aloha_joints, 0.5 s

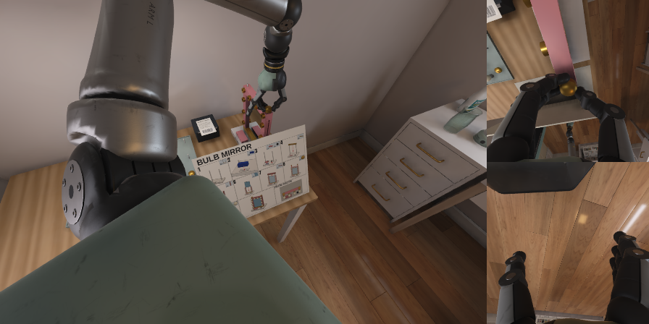R joints 10 25 -115 38 -2 -18 111, 92 -351 370, 0 -12 -99, 100 4 -1, 126, tips 0 -79 143, 23 77 145, 0 78 144, -23 78 145. L joints -43 138 23 90 -59 33 -90, 556 429 1054, 0 0 -100, 80 -60 0, 19, tips 0 19 144, 23 -6 146, 0 -18 146, -23 -78 145. Torso joints 768. Base. Head 49 53. Camera 103 56 1487, 40 45 -80, 75 -66 0
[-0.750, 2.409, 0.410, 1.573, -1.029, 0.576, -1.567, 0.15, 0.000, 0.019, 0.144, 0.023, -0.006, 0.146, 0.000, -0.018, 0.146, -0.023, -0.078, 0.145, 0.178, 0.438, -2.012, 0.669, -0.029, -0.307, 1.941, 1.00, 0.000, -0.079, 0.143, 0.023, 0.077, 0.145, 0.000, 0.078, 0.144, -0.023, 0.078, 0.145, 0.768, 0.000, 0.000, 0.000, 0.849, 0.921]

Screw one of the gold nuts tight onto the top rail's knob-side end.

[-0.731, 2.425, 0.370, 1.583, -0.989, 0.587, -1.742, 0.03, 0.000, -0.008, 0.131, 0.023, 0.010, 0.138, 0.000, 0.008, 0.135, -0.023, -0.077, 0.145, 0.178, 0.438, -2.012, 0.669, -0.029, -0.307, 1.941, 1.00, 0.000, -0.080, 0.143, 0.023, 0.077, 0.145, 0.000, 0.078, 0.144, -0.023, 0.078, 0.145, 0.768, 0.000, 0.000, 0.000, 0.847, 0.921]
